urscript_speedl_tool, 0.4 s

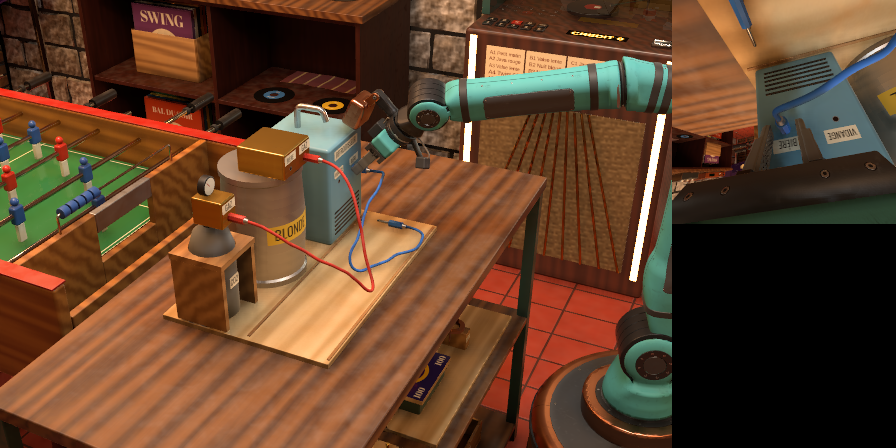R 40 866 1752, -60 74 30, -45 0 -89, 32. Camera 1029, -1 50 87, 100 2 0

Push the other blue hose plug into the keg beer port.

speedl(in_tool([0.029, -0.008, -0.107, 0.03, -0.02, 0.03]), a=5)
rq_move(182)
